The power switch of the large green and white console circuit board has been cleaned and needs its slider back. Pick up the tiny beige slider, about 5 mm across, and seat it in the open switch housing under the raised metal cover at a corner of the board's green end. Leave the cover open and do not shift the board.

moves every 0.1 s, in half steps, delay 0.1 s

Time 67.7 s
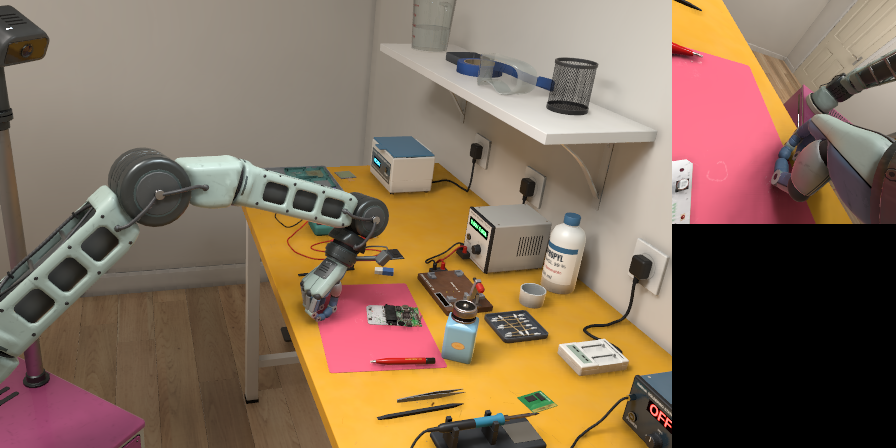C524 R504676525501600500429501430000t515532590i516543591m506537559r492534553l483533547e431601500

R498496500t501504498m500500497r500500498l500500498
R498494500
R498492498m500500498r500501498l500501499
R498492498
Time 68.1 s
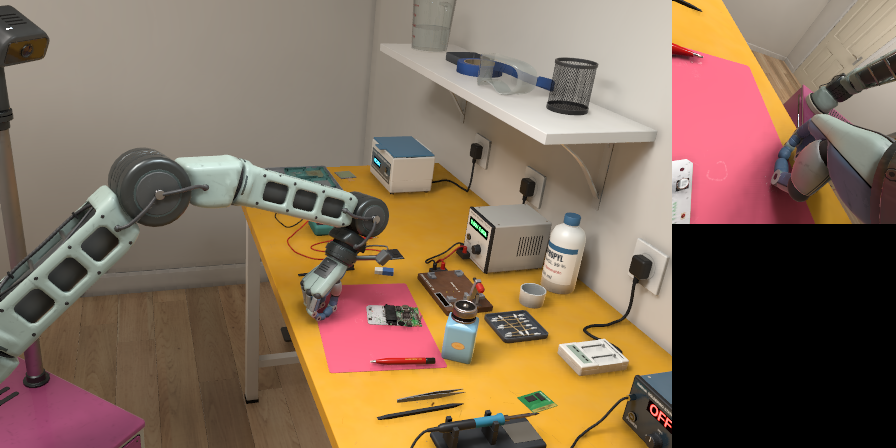C524 R504676526501600500429501430000t515532590i516543591m506537555r492534551l482533545e431601500

R498492498
hold
R498496500m500501499r500501499l500501499
hold
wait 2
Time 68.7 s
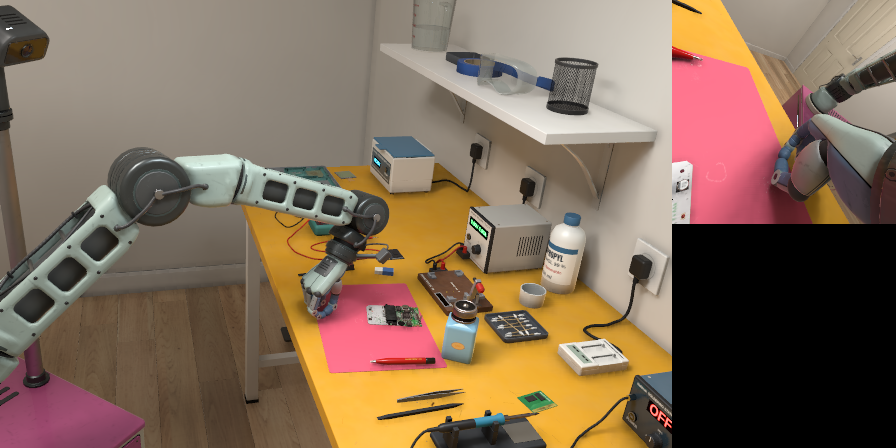C524 R504675525501600500429501430000t515532590i516543591m506538554r492535549l482535544e431601500

hold
hold
R498500498
hold
R498498500
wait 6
R498500498
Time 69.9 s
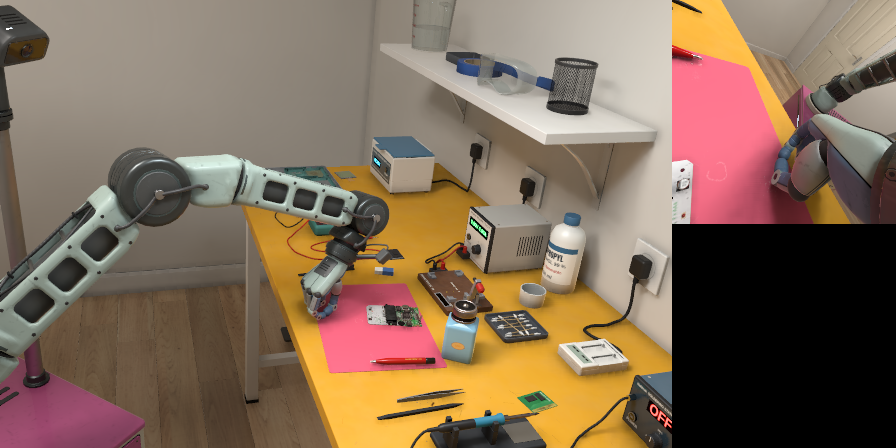C524 R504675526501600500429501430000t515532590i516543591m506538554r492535549l482535544e431601500

hold
R498500500498500500500
R498500500
hold
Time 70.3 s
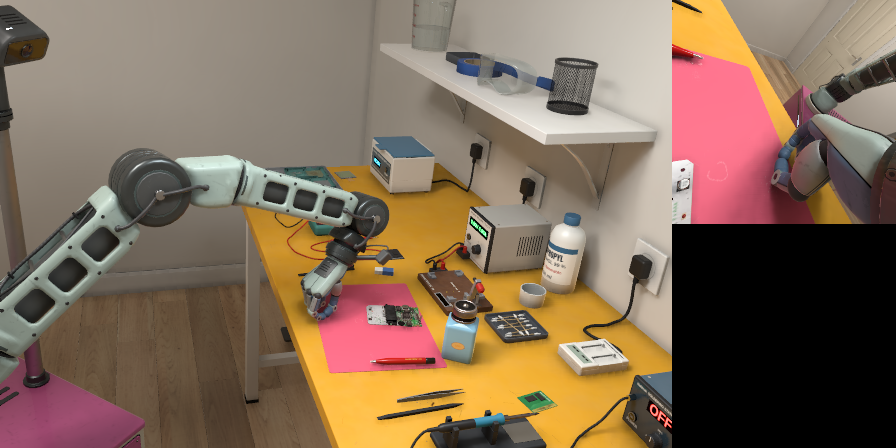C524 R504676525500600500429500430000t515532590i516543591m506538554r492535549l482535544e432602500

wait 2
Rt500502499i500498499
Rt500501500i500499500
Rt500498500i500502500
Rt500497500i500503500
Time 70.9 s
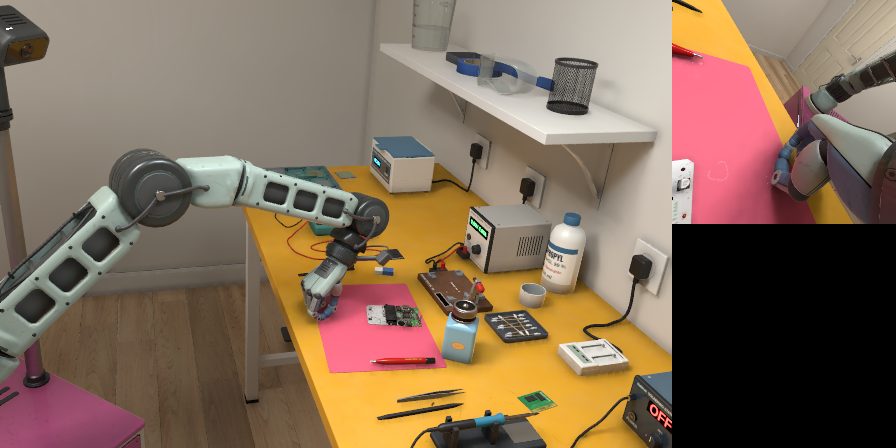C524 R504676525500600499429500430000t514532590i516543591m506538554r492535549l482535544e432602500

Rt500494500i499507500m500500501r500500501l500500501
Ri499508500m500499504r500500502l500498502
Rt500497500m500499506r500500503l500498503
Rm500499506r500500503l500499502
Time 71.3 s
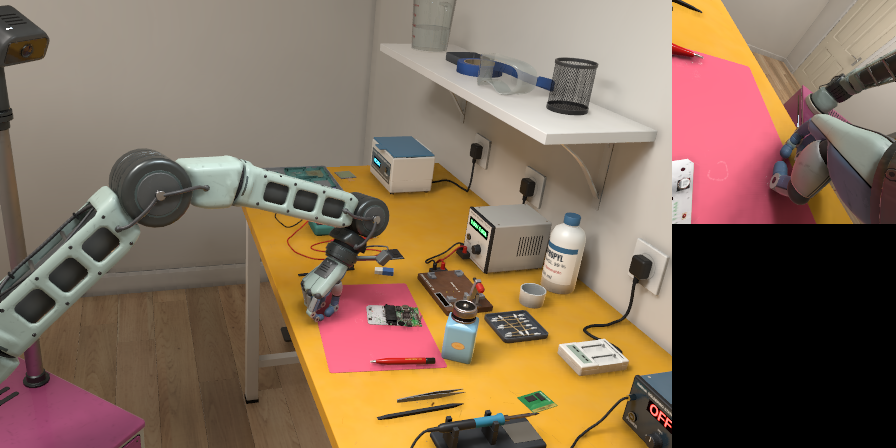C524 R504676525500600499429500430003t514527590i515549591m506537555r492535550l482534545e432602500

Rm500500504r500500503
Rm500500503l501500501
hold
Rr500500501l500500501
Rl500500501
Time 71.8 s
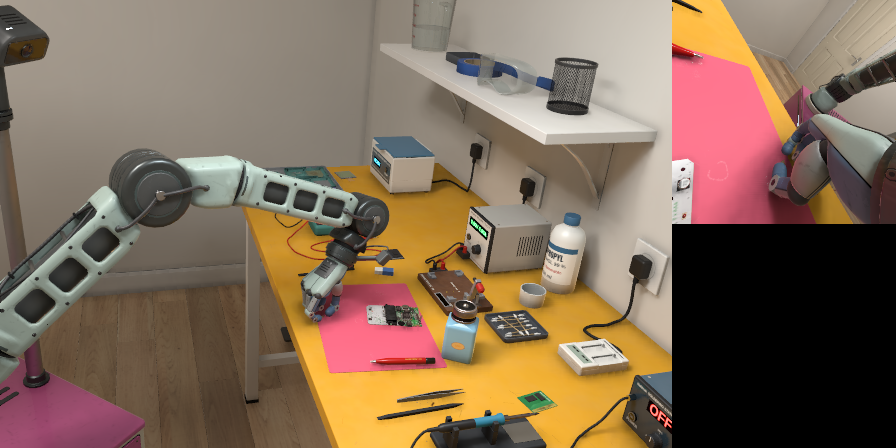C524 R504676525500600499429500430006t514526590i515553591m506537562r492535553l482533547e432602500

Rl500500501
Rr500499501l500500501
R496494501l500500502
R496488501
R496486503r500499501
R493488507
R491490509
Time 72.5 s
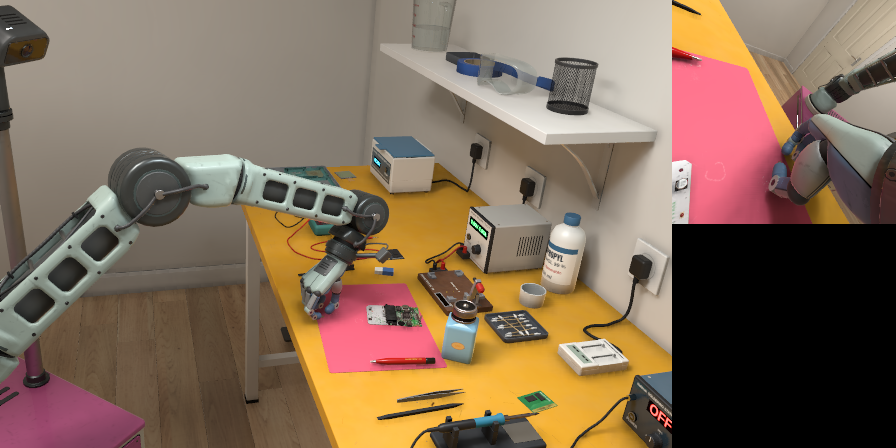C524 R504675526500600499429500430006t514526590i515553591m506536562r492534555l482533550e431601500

R493492507
R494494503
hold
hold
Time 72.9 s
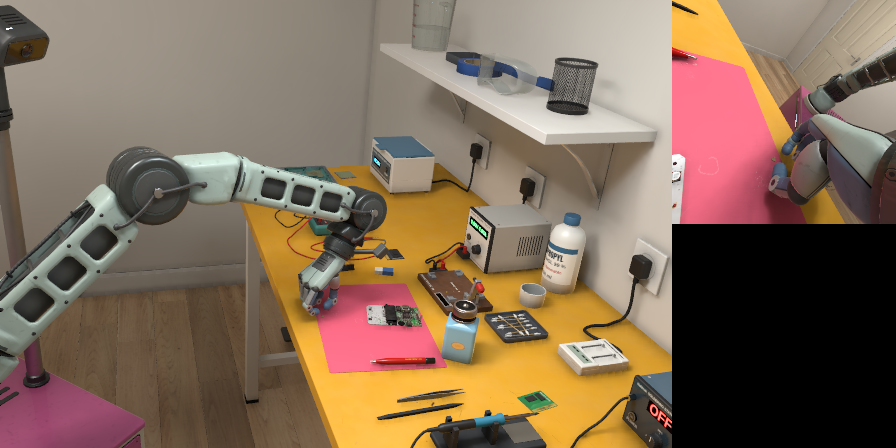C524 R503673527500600499429500430006t514526590i515553591m506536562r492533556l482533550e430601501

hold
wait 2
R503504492502500500500
R508510487
R507508489
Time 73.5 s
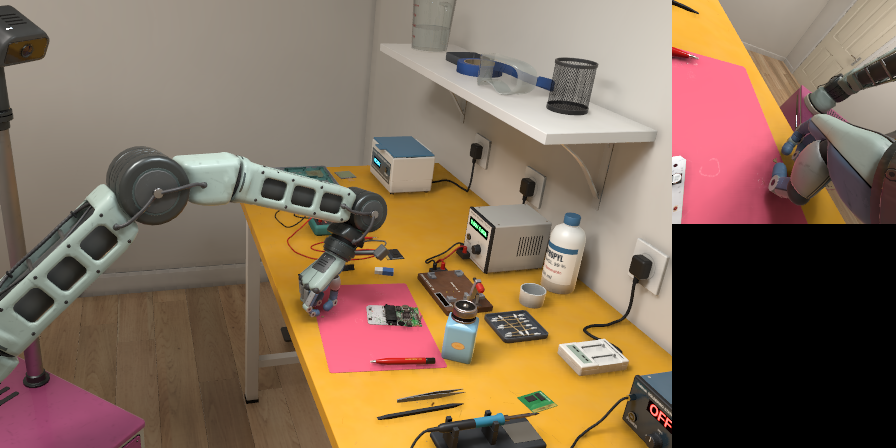C524 R503674527500600500429500430006t514526590i515553591m506536562r492533556l482533550e431601500

hold
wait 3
R496500499
R496502499
R498502500
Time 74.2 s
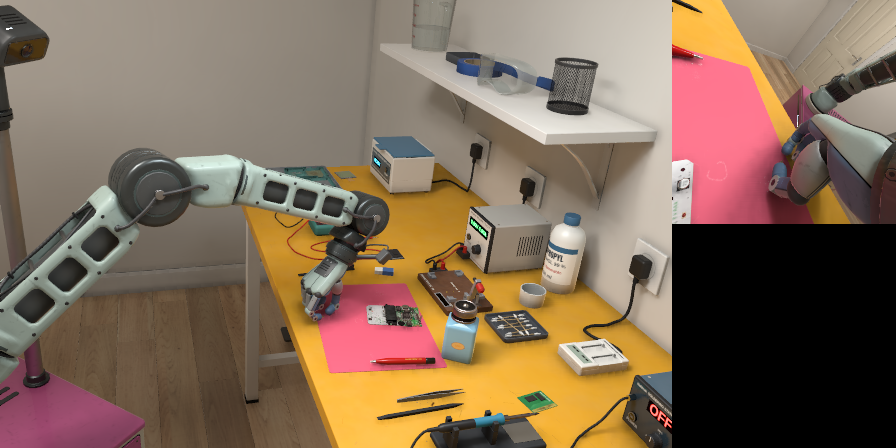C524 R504676525500600500429500430006t514526590i515553591m506536562r492533556l482533550e431601500

R498500500
hold
hold
hold
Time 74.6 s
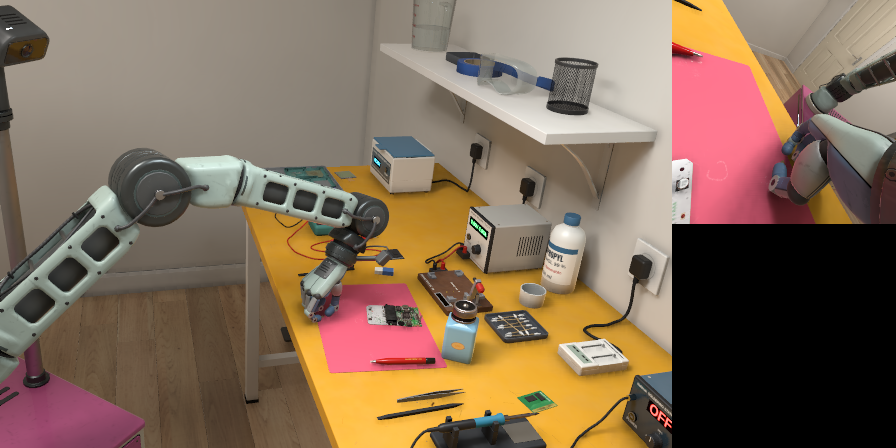C524 R504676526500600500429500430006t514526590i515553591m506536562r492533556l482533550e431601500

Ri499501501
hold
hold
hold
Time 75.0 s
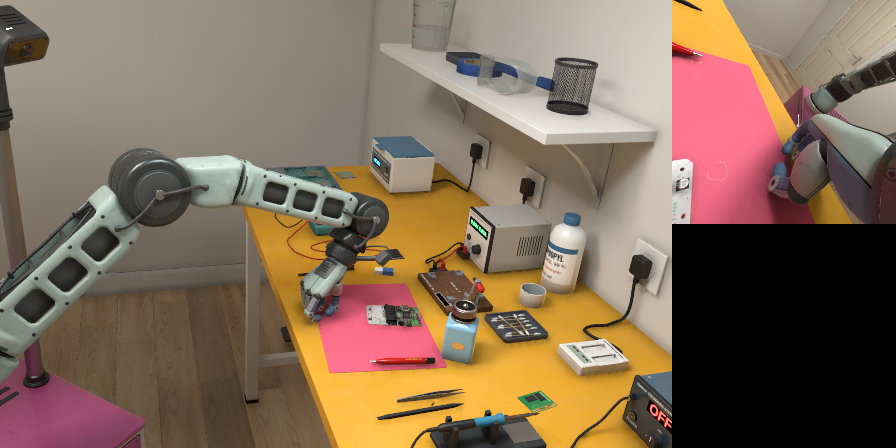C524 R504676526500600500429500430006t514526590i515553591m506536562r492533556l482533550e431601500

hold
Rt500505500i500496500
hold
Ri500495500
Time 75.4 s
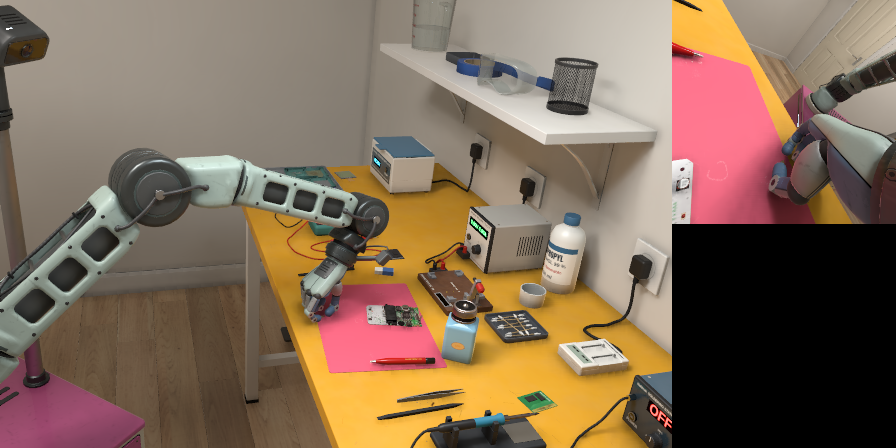C524 R504676525500600500429500430005t514527590i515552591m506536562r492533556l482533550e431602500

R498500500t500503500i500495500
Ri500495500
Rt500502500
Rt500503500i500496500
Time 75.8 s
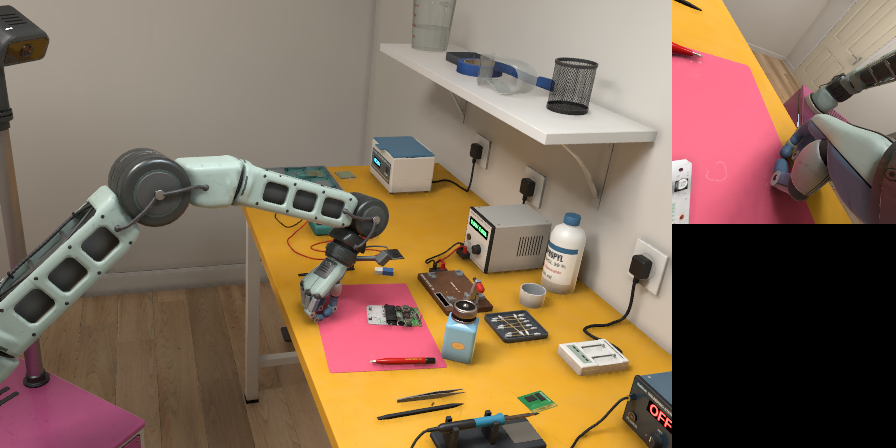C524 R504676525500600500429500430000t514531590i515547591m506536562r492533556l482533550e431601500

Rt500499500i500499500
Rt501502499i501498499m500500499r500500499l500500499
Rt501503497i501496497m500500497r500500497l501500498
Ri501496498
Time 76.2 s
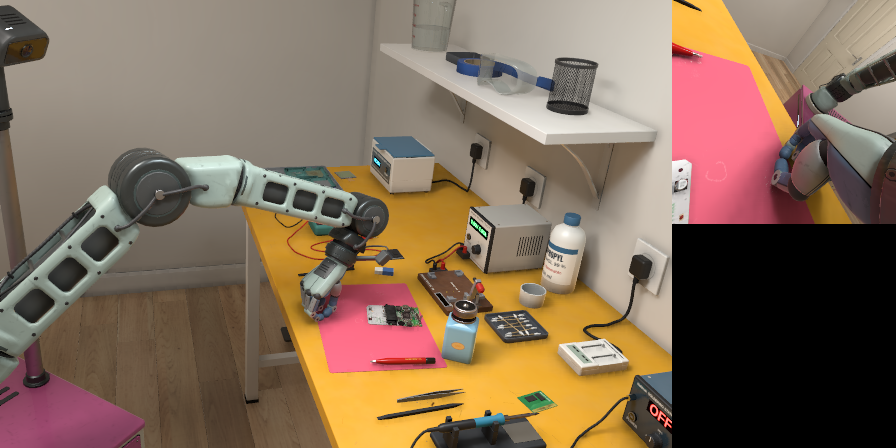C524 R504676525500600500429500430000t514532591i516546592m506536562r492533556l482533550e431601500

Rt500504498m500500497l501500498
Rm500500497r500500498l500500498
Rr500500498l500500498
Rm500500497r500500498l500500498
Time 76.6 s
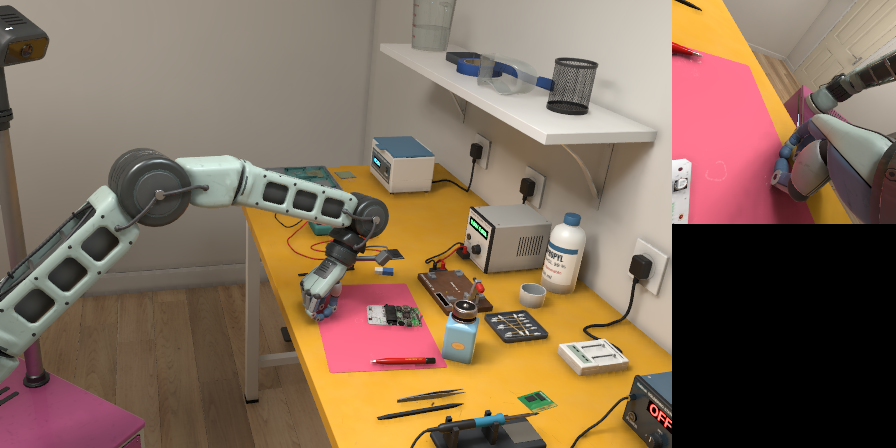C524 R504676526500600500429500430000t515532590i516545591m506537558r492533553l483533548e431602500

hold
Rm500500498r500501498l500501498
R498498498
R498494498
R498492500
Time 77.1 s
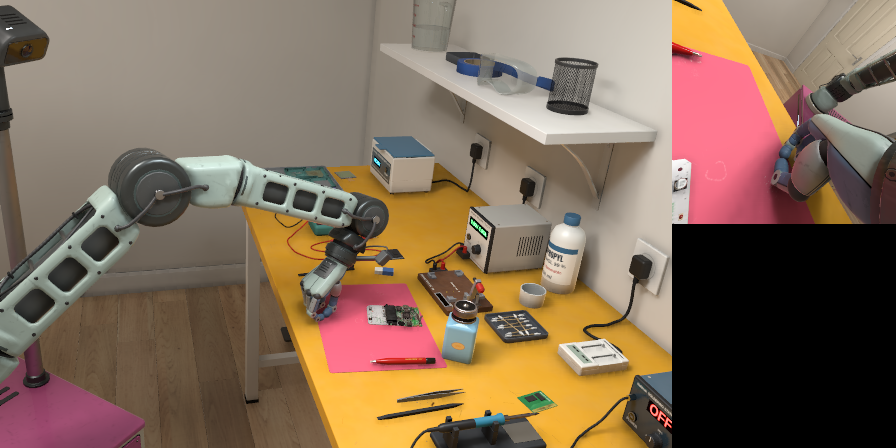C524 R504676526500600500429500430000t514532590i516545591m506537555r492534549l482534545e431601500

R498492500t501504498m500501499r499501499l500501499
R498494500
hold
R498496498
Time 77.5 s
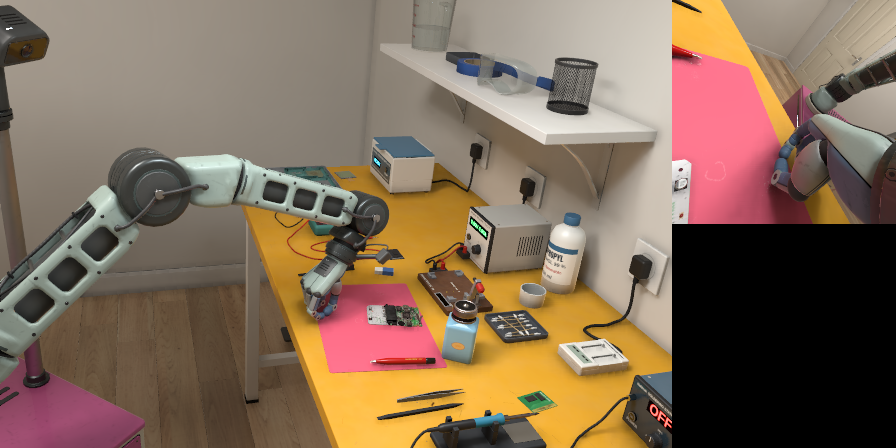C524 R504675526500600500429500430000t515532590i516545591m506538554r491535549l482535544e431601500

hold
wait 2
R502492498500492500500
R505486495500482500500
R507480495500474498500
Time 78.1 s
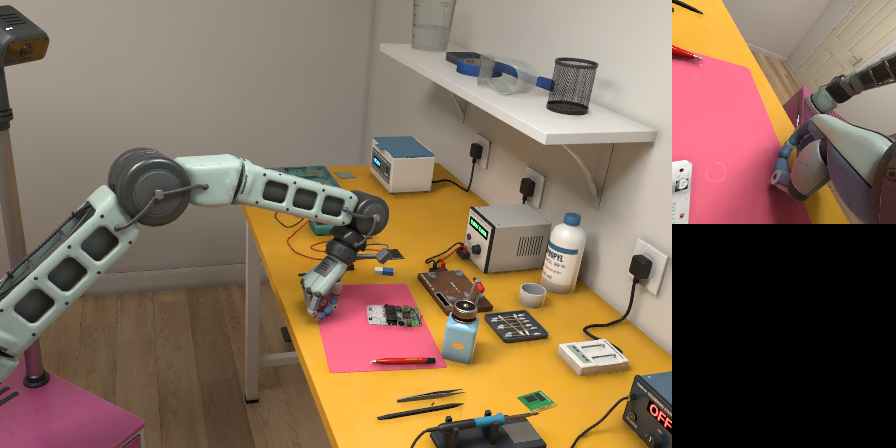C524 R505675525500600500430500428000t515532590i516545591m506538554r491535548l482535544e431601500

R509478493500466498500
R513482492499464496500
R515488492499464494500
R513492492497464492500
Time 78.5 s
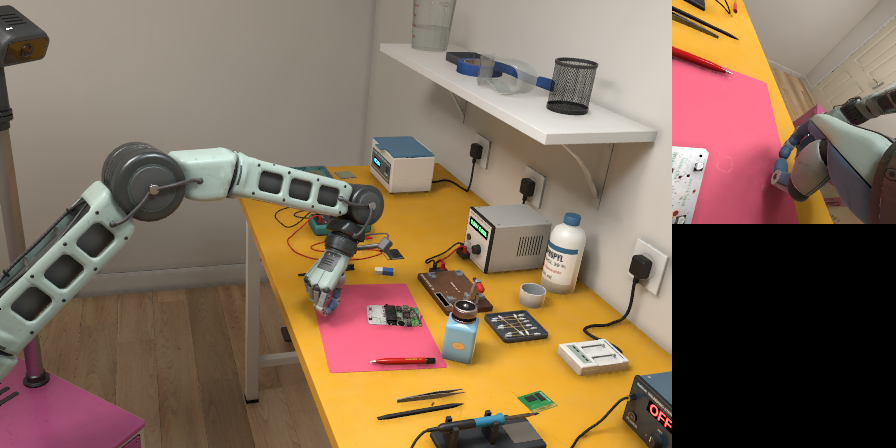C524 R507671524502600500449501414000t515532590i516545591m506538554r491535548l482535544e429599499

R513494492497464490500
R515496492498464488500
R513498492499464490500
R513496492499464490500
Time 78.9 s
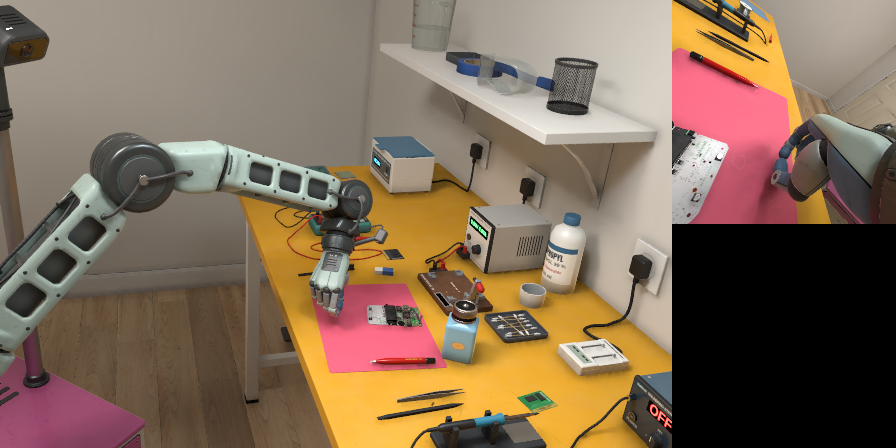C524 R511671523507600500470502405000t515532590i516545591m506538554r491535548l482535544e425595499

R515496492499466490500
R515496490498466488500
R515496490496464488500
R515496490497464490500
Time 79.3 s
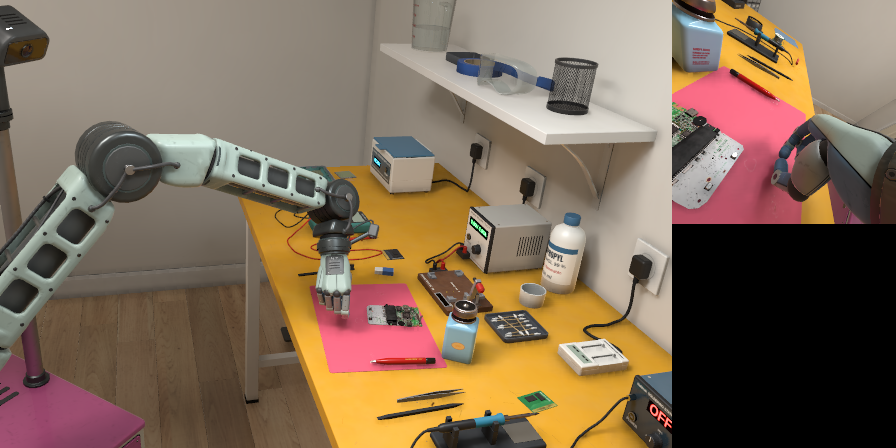C524 R515671521515599502500502400000t515532590i516545591m506538554r491535548l482535544e420590496

R513498490499466490500
R515496490499466490500
R515496490499466490500
R515496490499464490500
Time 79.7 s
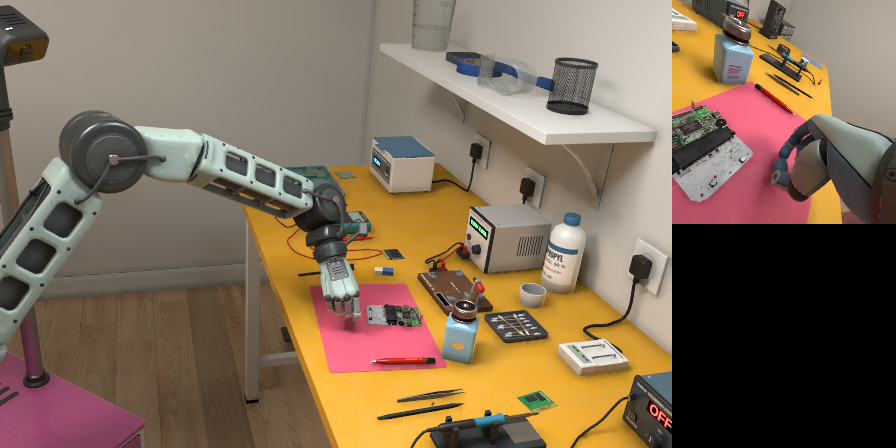C524 R519670519521598505527499404000t515532590i516545591m506538554r491535548l482535544e416585493

R515496490498464488500
R515496492498464488500
R515496492497464490500
R517498492497466490500
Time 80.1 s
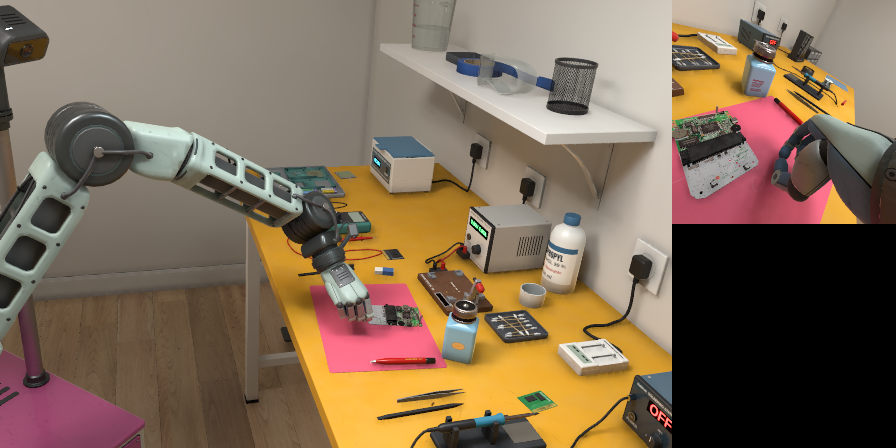C524 R523670517526596510551495414000t515532590i516545591m506538554r491535548l482535544e412581489

R519498491499464492500
R522498495499464496500
R528496496500464498500
R533498502500464502500
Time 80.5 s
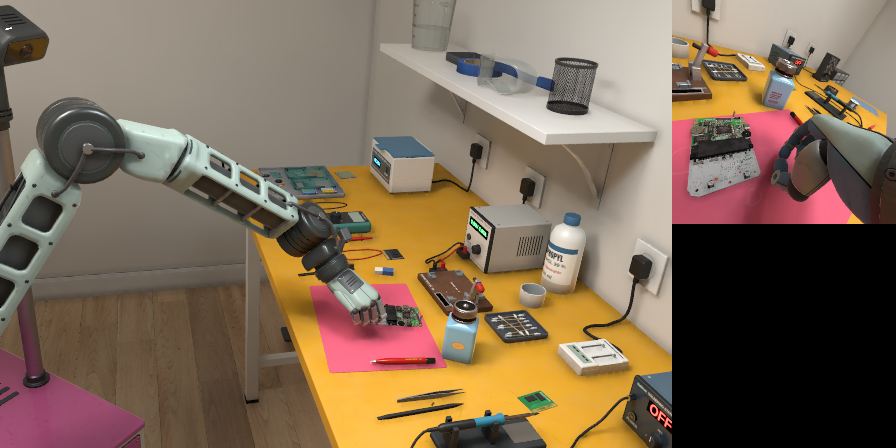C524 R528670516527595516572491431000t515532590i516545591m506538554r491535548l482535544e412579485

R536498501499464506500
R541498505499464508500
R543498504499464508500
R541500505499464508500
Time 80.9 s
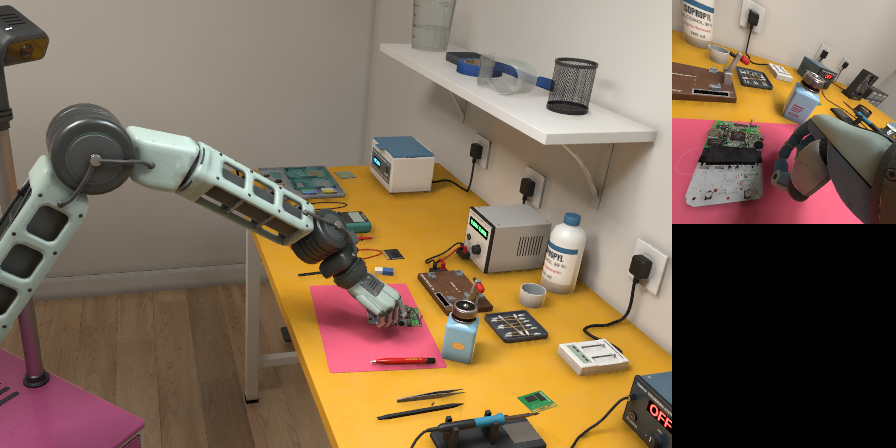C524 R535671517518596522588494453000t515532590i516545591m506538554r491535548l482535544e418580478

R541498505499464508500
R541500507499464508500
R539500507501466508500
R536504509505470507500
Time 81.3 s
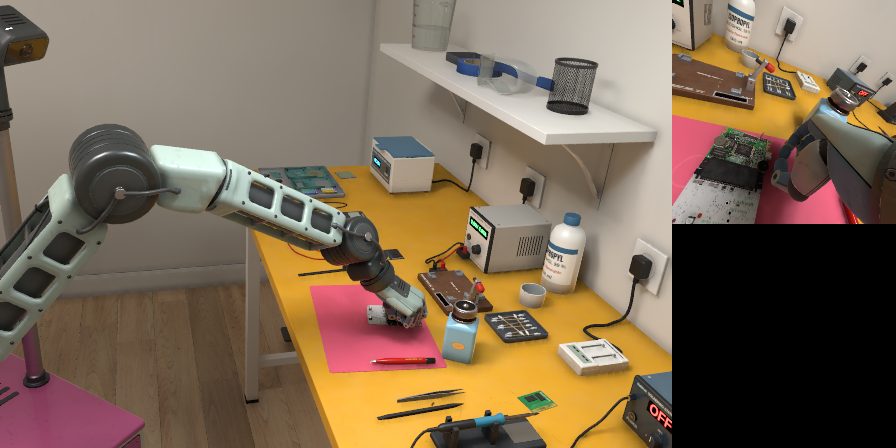C524 R544671518506597524598500478000t515532590i516545591m506538554r491535548l482535544e430585466

R530506510507478507500
R522506511507486505500
R513504508506490501500
R505502505
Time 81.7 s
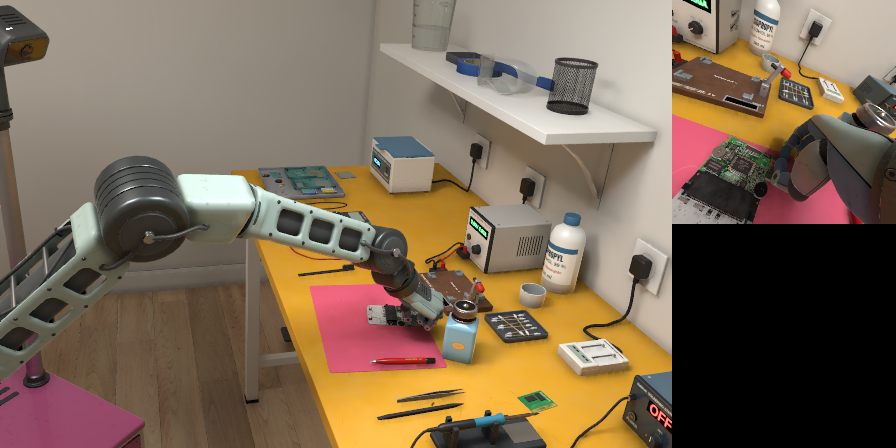C524 R551673521496596528600505495000t515532590i516545591m506538554r491535548l482535544e441593457

hold
R498496502
hold
hold
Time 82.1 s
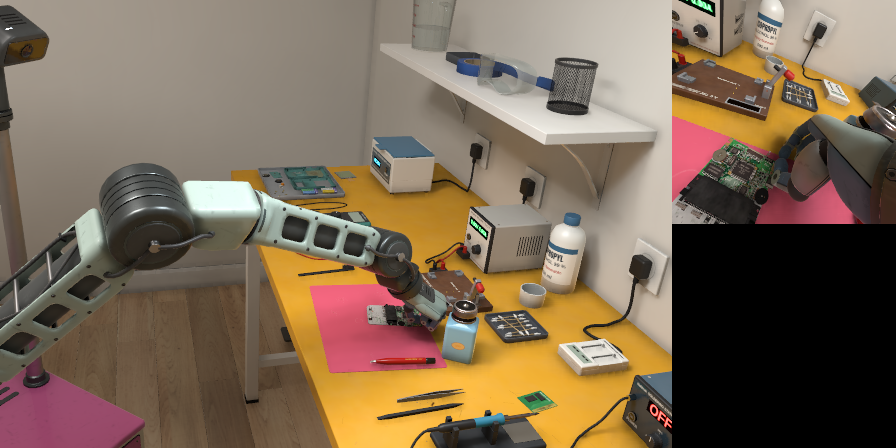C524 R552673521496596529600505498000t515532590i516545591m506538554r491535548l482535544e442594456

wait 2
R498500502
R497500506
R497500508
R499500506
R499502506
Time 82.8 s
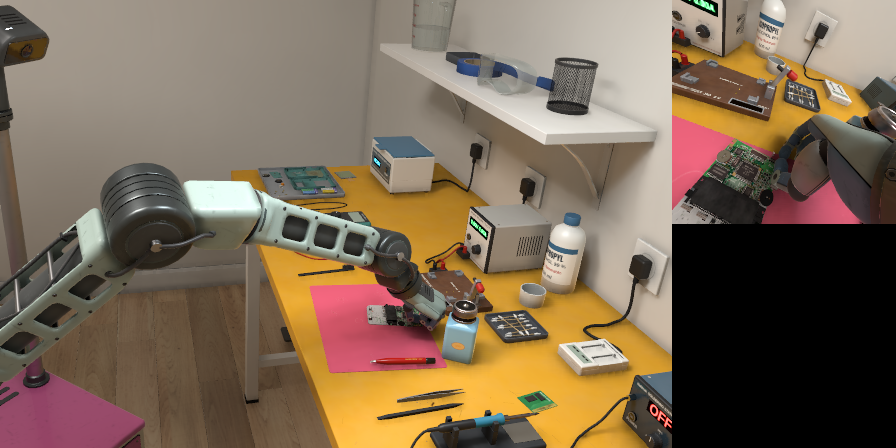C524 R552674523496596529600505498000t515532590i516545591m506538554r491535548l482535544e442595457

R499502506
hold
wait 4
R498498502
R499500504
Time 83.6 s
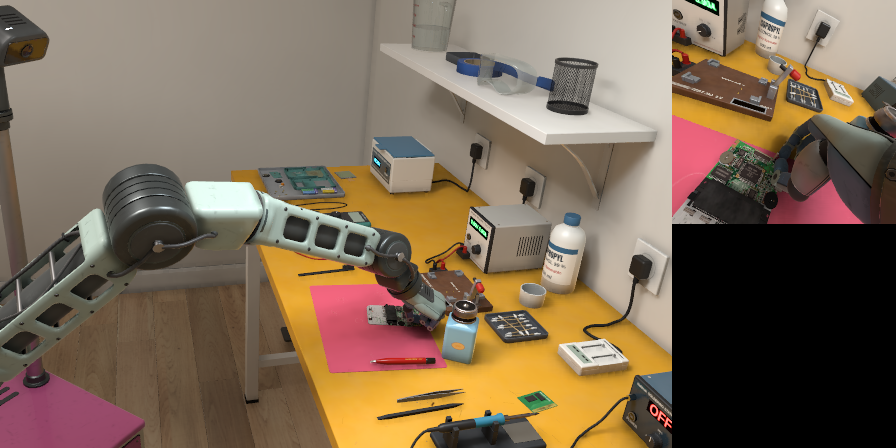C524 R552675524496596529600505498000t515532590i516545591m506538554r491535548l482535544e443595457

hold
R496498503
hold
hold
